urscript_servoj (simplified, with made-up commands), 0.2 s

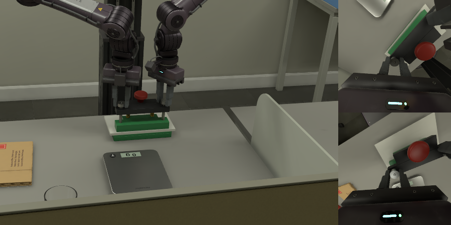R joints 55 30 -84 91 -77 -30 166, 408 -97 126, 0 0 -100, 34 94 0, 24. L joints 85 11 -126 91 -53 -6 -66, 409 43 126, 0 0 -100, -82 -57 0, 26. Torso joints 871. Base. Camera 1964 -408 917, -85 26 -46, 26 96 7
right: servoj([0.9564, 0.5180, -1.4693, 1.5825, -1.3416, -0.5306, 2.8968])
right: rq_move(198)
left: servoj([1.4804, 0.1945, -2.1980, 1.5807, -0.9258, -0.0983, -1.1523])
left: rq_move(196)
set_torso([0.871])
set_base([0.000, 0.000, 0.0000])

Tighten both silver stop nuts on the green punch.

right: servoj([0.9563, 0.5165, -1.4702, 1.5801, -1.3411, -0.5297, 2.8943])
right: rq_move(163)
left: servoj([1.4804, 0.1948, -2.1961, 1.5814, -0.9288, -0.0985, -1.1468])
left: rq_move(178)
set_base([0.000, 0.000, 0.0002])
